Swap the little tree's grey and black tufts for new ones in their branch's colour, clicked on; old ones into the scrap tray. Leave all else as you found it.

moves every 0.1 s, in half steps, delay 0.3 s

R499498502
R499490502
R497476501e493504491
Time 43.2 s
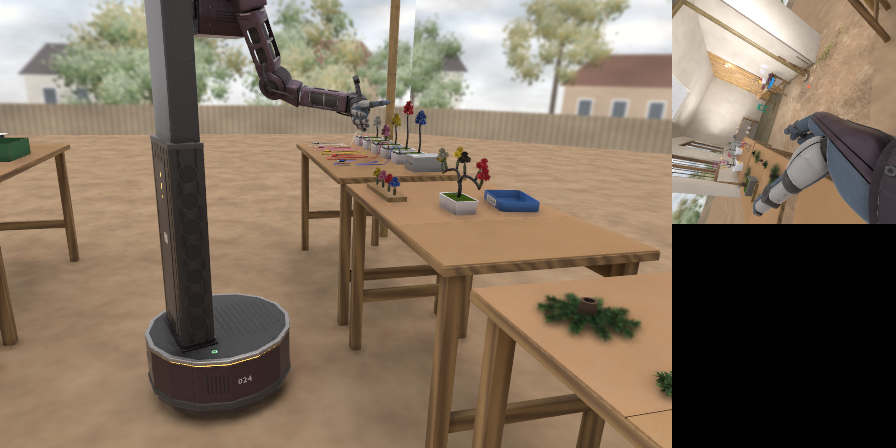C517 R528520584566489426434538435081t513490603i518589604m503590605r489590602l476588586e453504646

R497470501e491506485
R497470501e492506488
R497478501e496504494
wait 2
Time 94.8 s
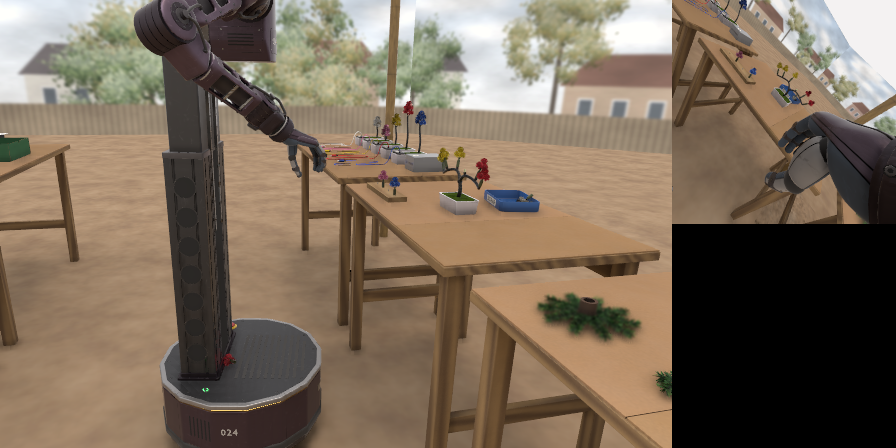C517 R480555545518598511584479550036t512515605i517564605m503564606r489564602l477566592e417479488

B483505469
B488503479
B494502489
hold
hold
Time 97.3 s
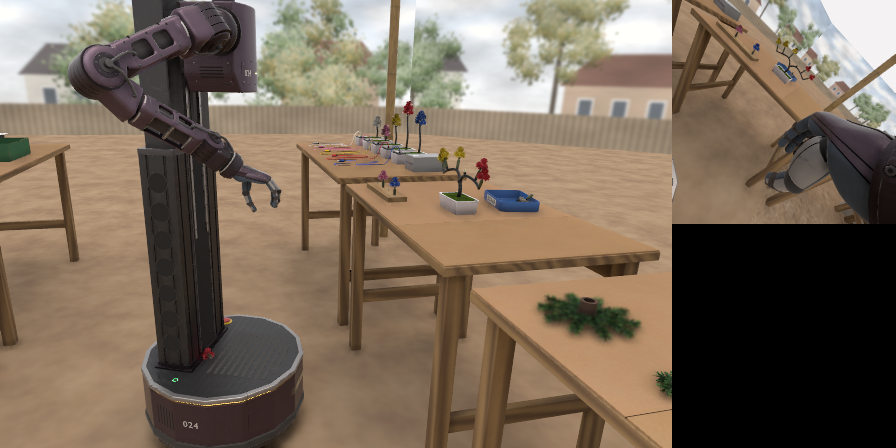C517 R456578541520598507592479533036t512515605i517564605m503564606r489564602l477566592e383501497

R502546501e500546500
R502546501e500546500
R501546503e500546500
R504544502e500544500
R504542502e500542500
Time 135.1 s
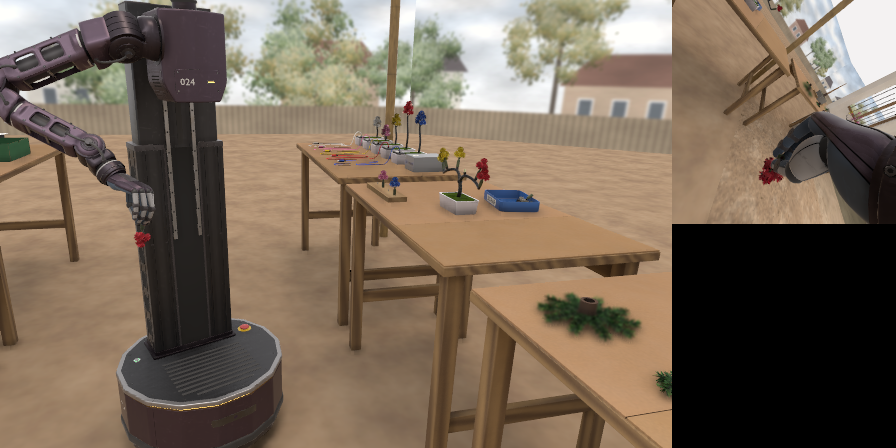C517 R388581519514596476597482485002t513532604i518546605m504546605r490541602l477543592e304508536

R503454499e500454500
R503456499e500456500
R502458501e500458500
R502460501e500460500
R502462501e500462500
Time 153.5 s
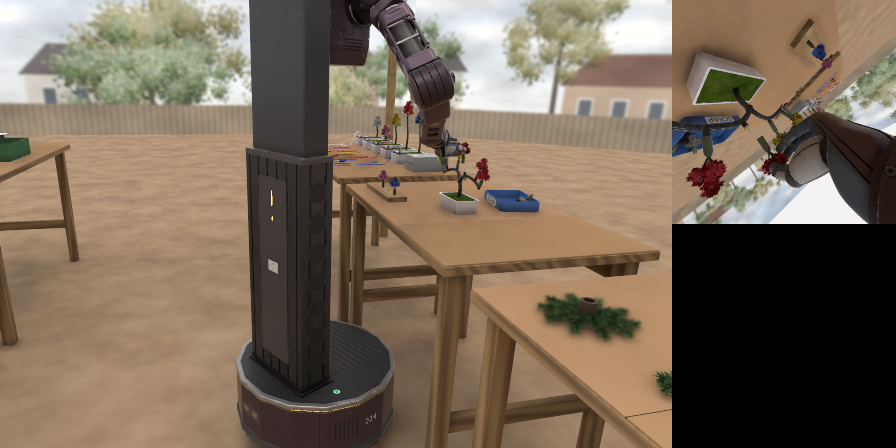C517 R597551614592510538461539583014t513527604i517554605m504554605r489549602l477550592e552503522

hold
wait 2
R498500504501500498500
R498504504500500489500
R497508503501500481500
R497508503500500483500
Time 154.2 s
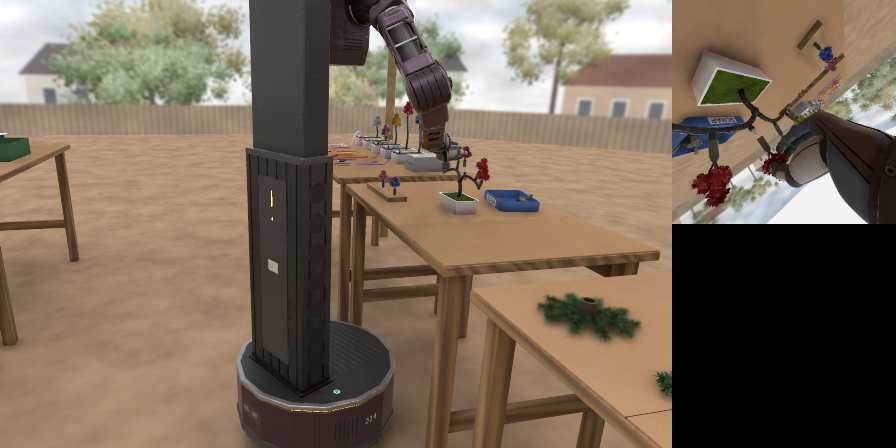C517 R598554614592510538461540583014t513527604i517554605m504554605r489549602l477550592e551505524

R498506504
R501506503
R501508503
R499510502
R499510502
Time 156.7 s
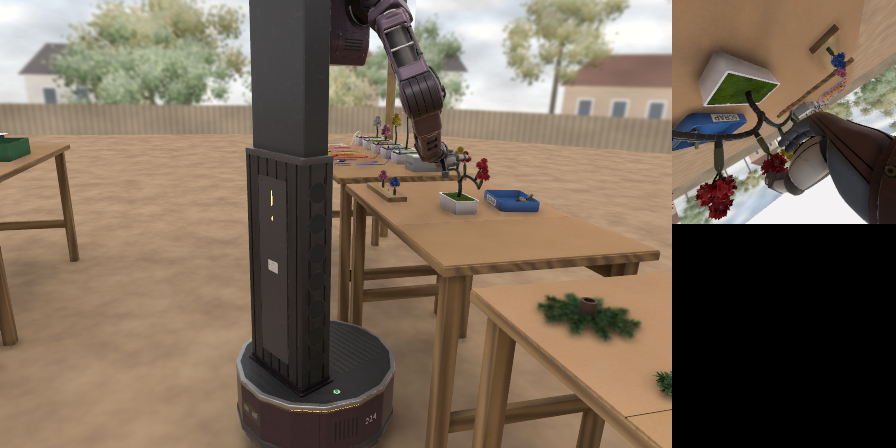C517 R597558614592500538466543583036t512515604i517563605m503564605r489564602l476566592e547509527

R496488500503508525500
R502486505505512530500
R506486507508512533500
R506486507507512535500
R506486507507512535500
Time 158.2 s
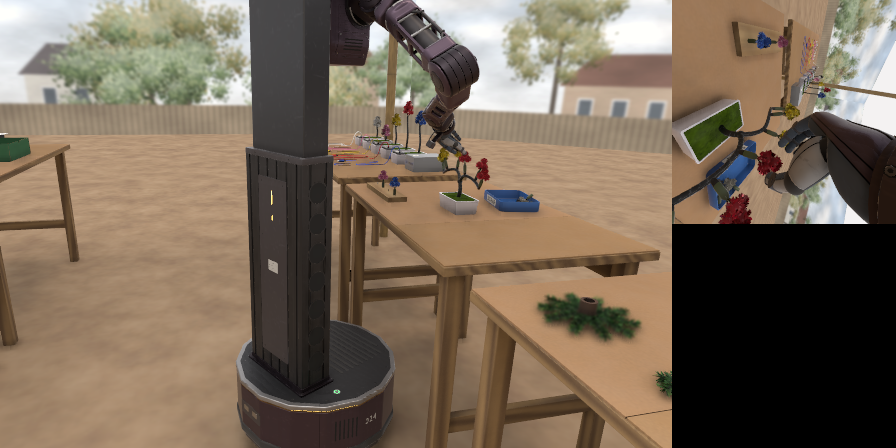C517 R595551613575564518474504596036t512515604i517563605m503564605r489564602l476566592e564495522

R507488503505514535500
R509488504505512535500
R509488504507512535500
R509488504507512535500
R507488503507512535500
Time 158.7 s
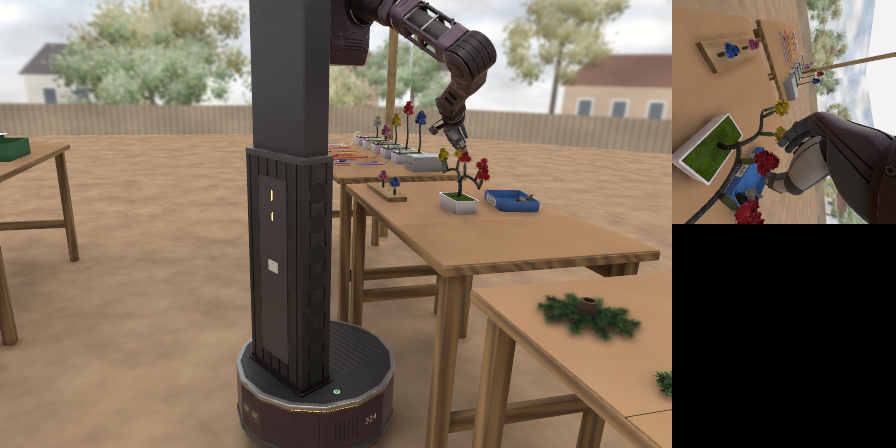C517 R597548614554583515486491599036t512515604i517563605m503564605r489564602l476566592e572488523

R507490503505512535500
R507490503505512535500
R509490504506512533500
R507492503505510526500
R504494502503508519500
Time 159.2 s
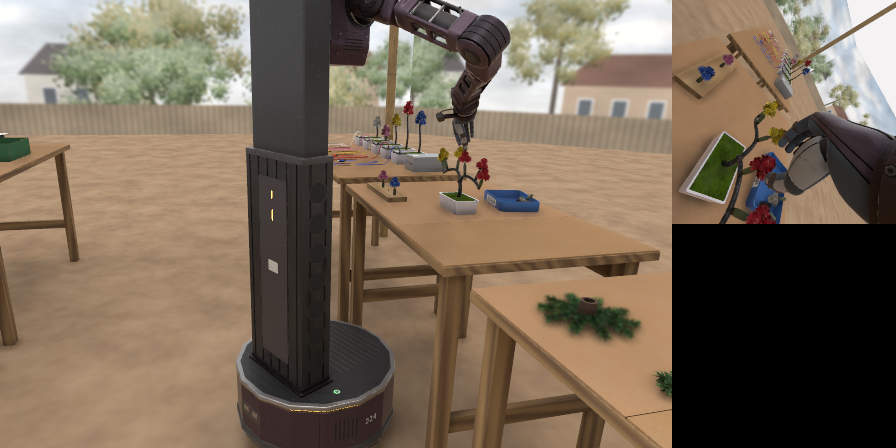C517 R598546614527595517502482598036t512515604i517563605m503564605r489564602l476566592e579480524

hold
R499498502500502504500
hold
R499500502
hold
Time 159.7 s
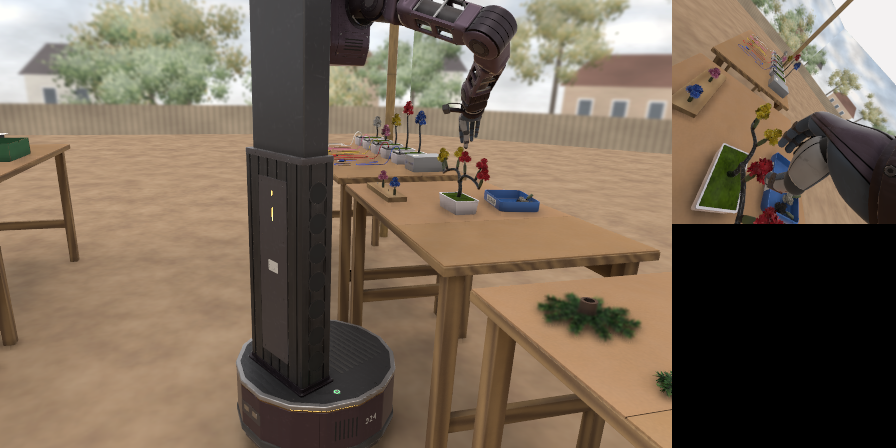C517 R599544614512597519512479597036t512515604i517563605m503564605r489564602l476566592e582475526

hold
hold
R497500501
R496500500
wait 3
R500512506
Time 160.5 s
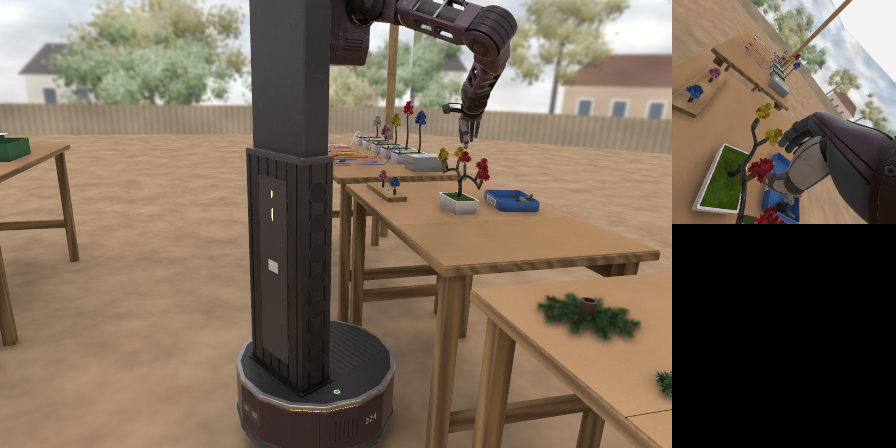C517 R599545614512597519512479597036t512515604i517563605m503564605r489564602l476566592e582475526

R503526510500498500500t500501500r500498500l501498499
R503530508t500506500i500498500m500499500
R502526505t500504500i500497500m500496500r500496500l500497500
R500522504t500503500i500499500m500499500
R500520504i500498500m500497500
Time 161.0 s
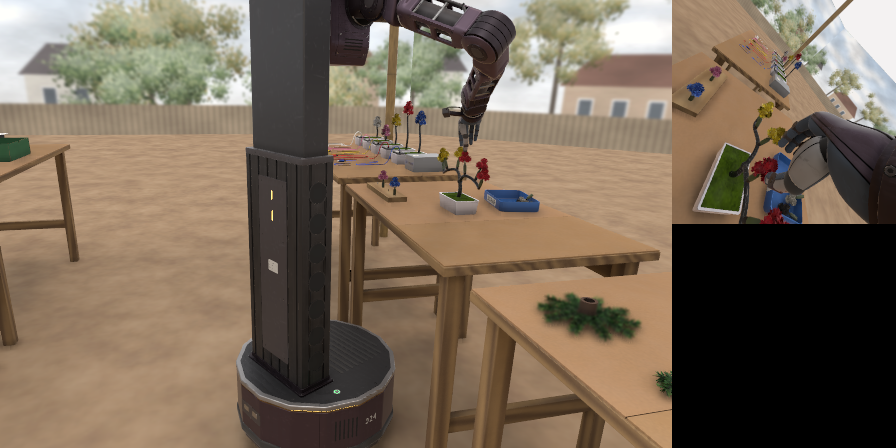C517 R599548615511597519511479597036t513515604i517563605m503564605r489563602l477564592e582477527

R500512504t500503500i500499500m500499500
Rt500500501m500498500
Rt500503500i500499500
Rt500504500i500497500m500496500r500495500l500496500
Rt500505499i500490500m500490500l500490500
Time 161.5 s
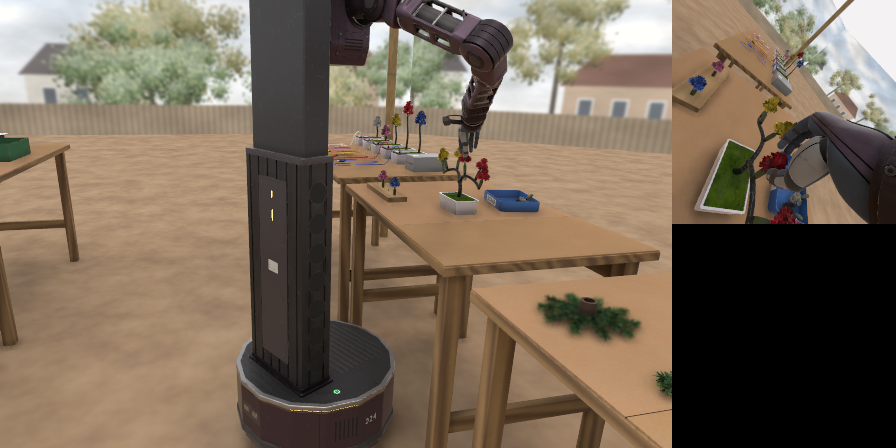C517 R600553616511597519511479597027t513520604i517560605m504560605r489560602l477562592e582481529

Rt500504500m500495500r500495500l500495500
Rt500503500i500496500m500495500r500495500l500494500
Rt500501500i500501500m500500499r500493500l500495500
R497500501t501506498i500499499m500499499
Rt501510497i500496499m500498499
hold
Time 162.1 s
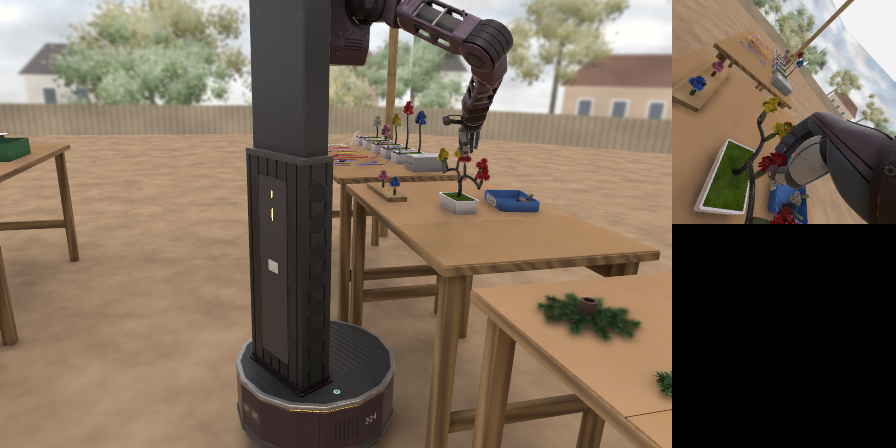C517 R600553616511597519511479597017t513523605i518553605m503553605r489554602l476555592e582481529

Ri500494499m500496499
Rm500495499r500499500
Rt500508498l500499500
Rt500509498i499494498
hold
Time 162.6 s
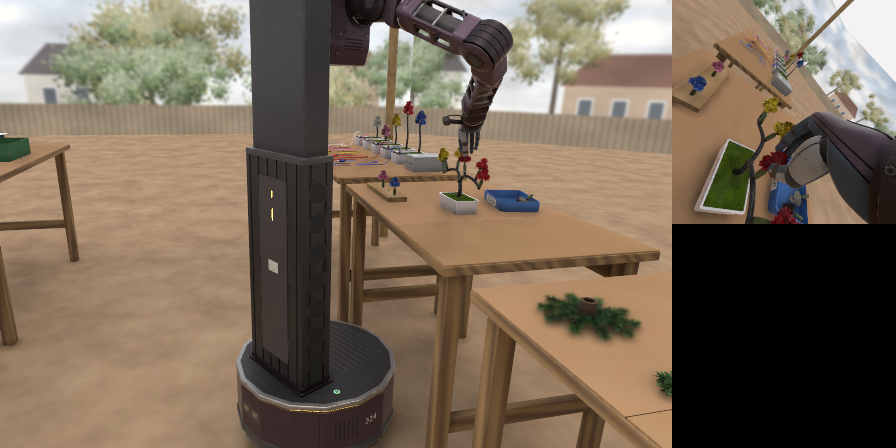C517 R600553616511597519511479597015t513526604i518553605m503554605r489548602l476550592e582481529

hold
R499502502t501515495i500492497m501495498
R499506502t501518494i500490497m501494498
R499508502t501519494m500493498r500499500l501499500
R499512502i499490497
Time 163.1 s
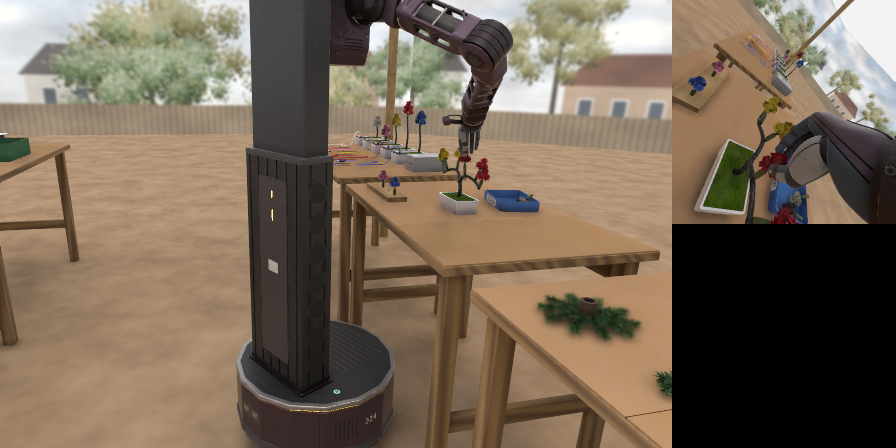C517 R600553616511597519511479597015t513525604i517552605m503553605r489547602l476549592e582481529

R499516502
R500518500
R501520498
R501524498
R501524498
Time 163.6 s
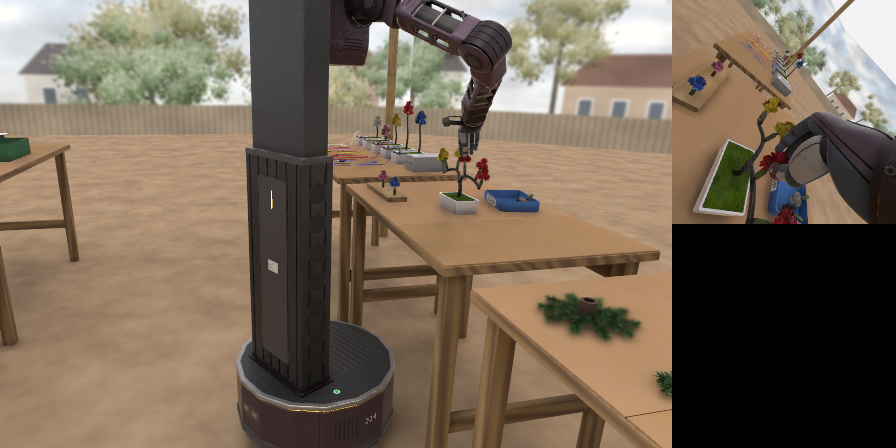C517 R600553616512597520511479597014t513527604i518553605m503553606r489547602l477548592e582482529

hold
R502524496
hold
hold
R500510500t502513496i500491498m501494499
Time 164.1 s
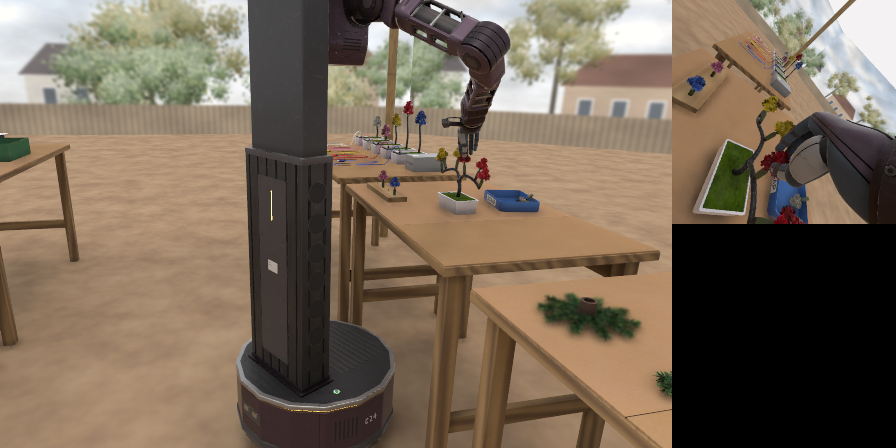C517 R600553617512597521511477597014t512528604i518553605m502554605r489546602l477548592e582483529

R499498502t501504499i500497500m500498500
R498494504t500499500i500501500m500501500r500501500l500501500
R499494502t500497500i499503499m500503499r500504500l500504500
R497496501t500496499i499505499m500505499r500506500l500506500
Rt500491500i500509500m500508500r500513500l500514500
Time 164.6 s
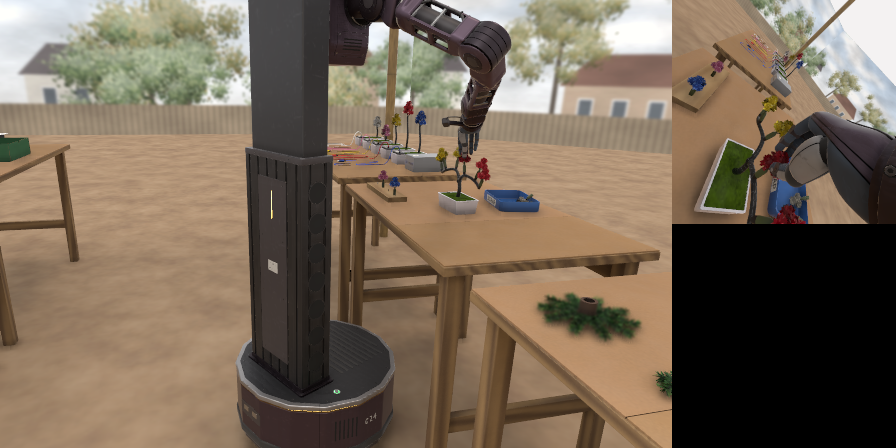C517 R600553616512597520511479597015t512527604i518554606m502555606r489546602l477548592e582482529

Rt500491500i500507500m501506500l499512500
Rt500494501i500503500m501503500r500510500l500509500
hold
R497490501
R496474498
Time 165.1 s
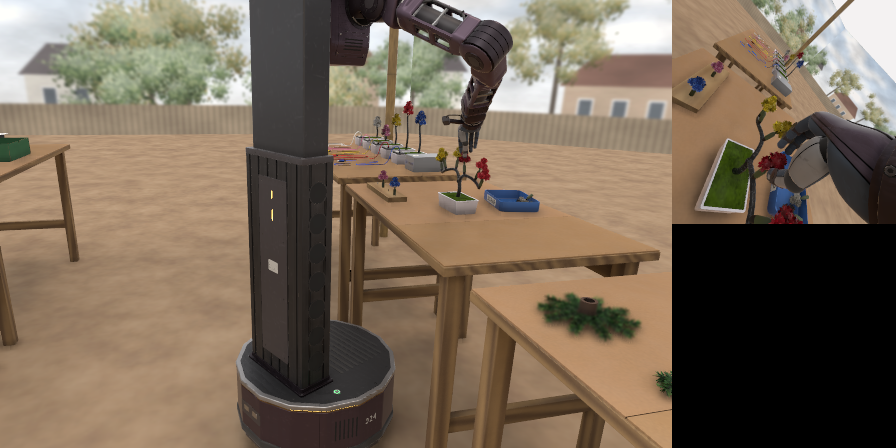C517 R600552616511597519511479597032t512518604i518562605m502562605r489558602l477561592e582482529

R494454498t500493500i500508500m500508500r500508500l500509499
R494438498
R496428498
R498424499l500502500
R497434501
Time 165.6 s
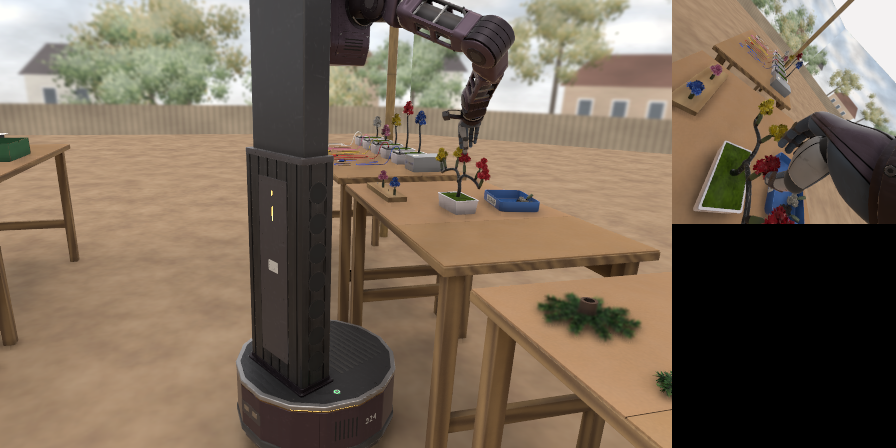C517 R600548616511597519511479597038t512514605i517564605m503564605r489565602l477566592e582478527

R499450502
R498470504
R499486502
hold
hold
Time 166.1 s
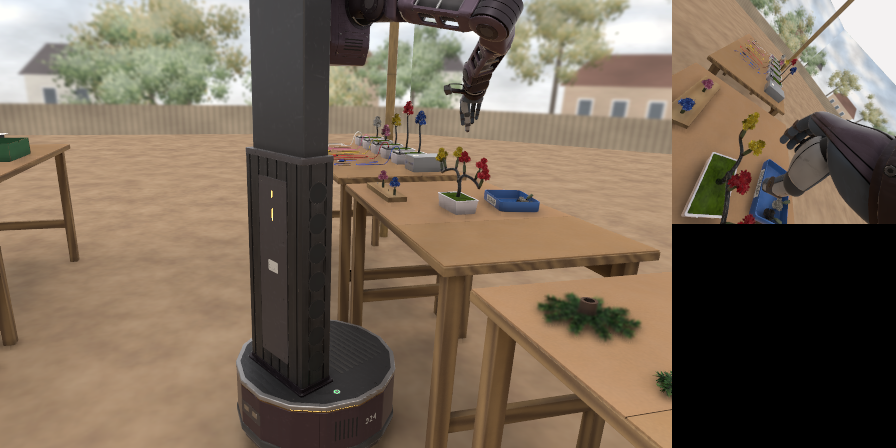C517 R599531616511597519511480597049t512509605i517570605m503571605r489571602l477573592e584465525

hold
hold
hold
hold
hold
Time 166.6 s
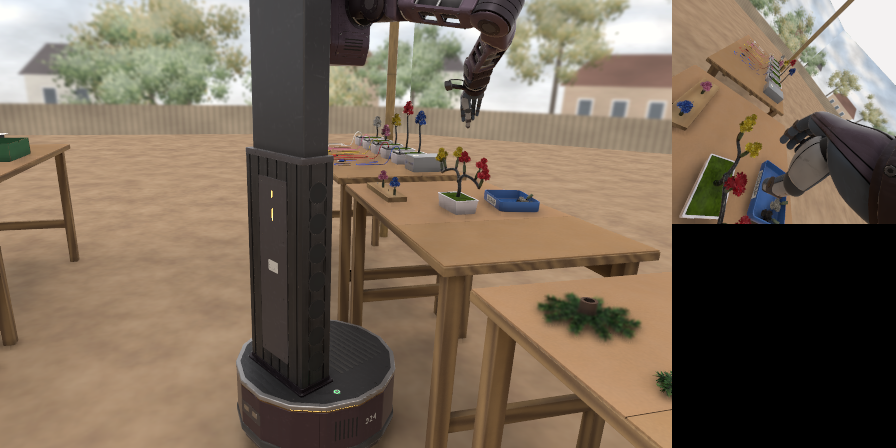C517 R599529616511597519511479597049t512509605i517570605m503571605r489571602l477573592e584464525

hold
hold
hold
hold
hold
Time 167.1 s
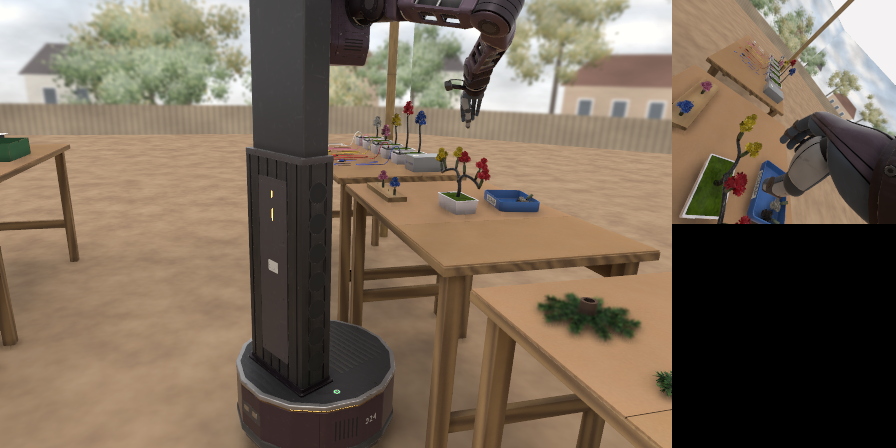C517 R599529616511597519511479597049t512509605i517570605m503571605r489571602l477573592e584464525

done
